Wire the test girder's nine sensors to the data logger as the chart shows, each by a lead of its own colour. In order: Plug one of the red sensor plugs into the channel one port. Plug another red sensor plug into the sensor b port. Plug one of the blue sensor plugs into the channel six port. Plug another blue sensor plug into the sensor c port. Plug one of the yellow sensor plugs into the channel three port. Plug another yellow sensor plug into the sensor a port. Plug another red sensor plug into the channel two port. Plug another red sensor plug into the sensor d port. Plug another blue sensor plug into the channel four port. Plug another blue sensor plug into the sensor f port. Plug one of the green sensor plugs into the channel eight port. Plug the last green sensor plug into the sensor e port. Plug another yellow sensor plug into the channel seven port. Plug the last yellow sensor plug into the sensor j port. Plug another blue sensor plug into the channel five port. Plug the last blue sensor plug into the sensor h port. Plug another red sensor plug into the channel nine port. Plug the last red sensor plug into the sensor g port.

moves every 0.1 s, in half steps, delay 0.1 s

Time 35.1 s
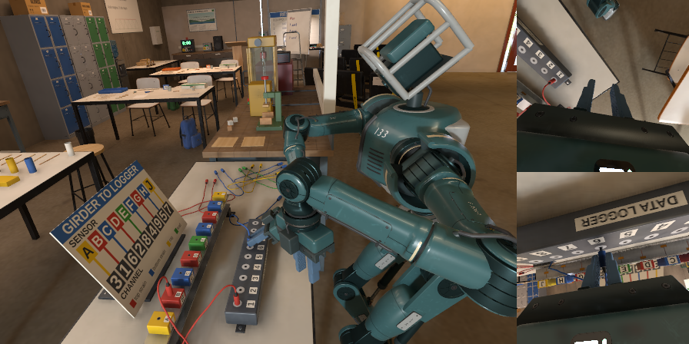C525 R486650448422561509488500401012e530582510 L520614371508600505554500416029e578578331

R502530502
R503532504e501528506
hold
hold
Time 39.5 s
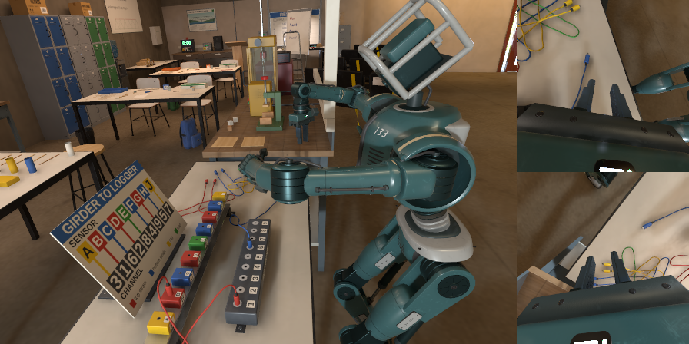C525 R543614568504600495429499430029e607578598 L510639510537571560586499449029e515579407

R509498521 L493552594514490496500
R501500506500502498500 L496560557508494499500
L498552527504496499500
L497532510
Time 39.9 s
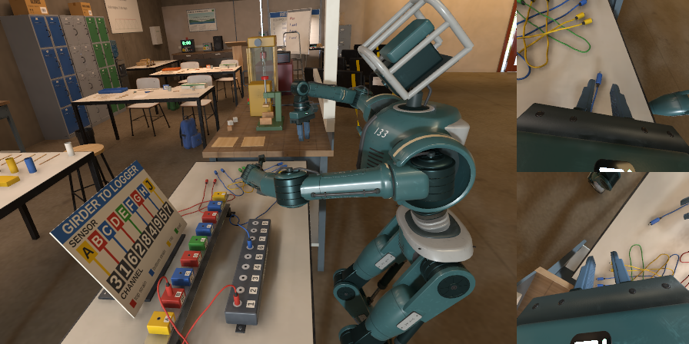C525 R545614573507599492427500432029e611579598 L509651527536564567588500453029e518592424

L498512502
hold
hold
hold
hold
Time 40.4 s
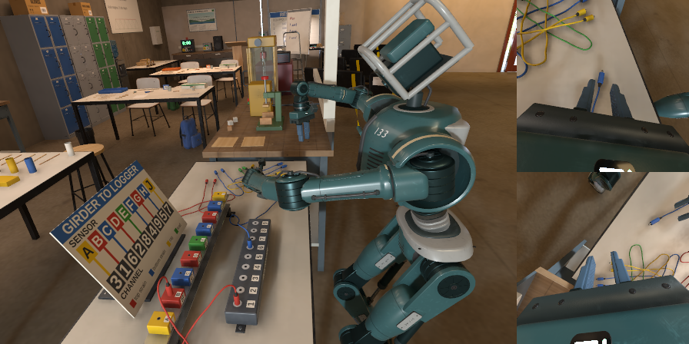C525 R545614573507599492427500432029e611579598 L509653528535564568589500454029e519595426

hold
L503506508
L508514517
L514526530500502500500
L515536538
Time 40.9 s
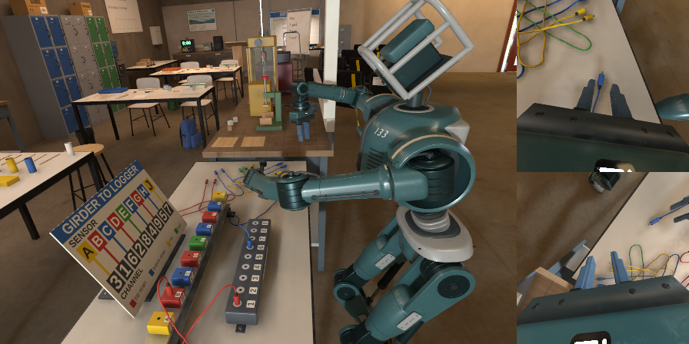C525 R545614573507599492427500432029e611579598 L510656531536564568589500454029e520596427

L515538536
L512536527
L506528515
L503520506
